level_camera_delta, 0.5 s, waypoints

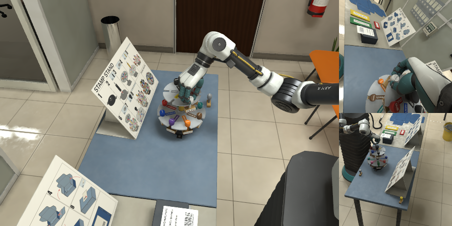R 73 652 723, -2 100 -2, -78 -3 -63, 14, tips 15 34 123, 23 63 125, 5 63 124, -10 43 56, -22 42 51. Base. Camera 888, -1 71 71, 100 1 0

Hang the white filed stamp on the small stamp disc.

R492506519499499500486t502528488i498483494m500486494r500500500l500500500 B500500500
